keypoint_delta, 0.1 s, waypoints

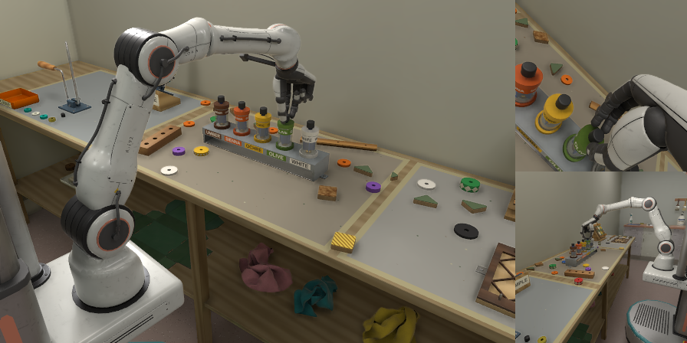R 96 540 1292, 0 100 0, 39 0 92, 27, tips 21 42 177, 34 91 178, 9 90 178, -14 56 90, -31 57 80. Base. Camera 1518, 0 50 86, 100 -1 0

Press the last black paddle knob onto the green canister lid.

R499498500500500496503500505t500500500i500500500m500501500r500501503l500500503 B500500500
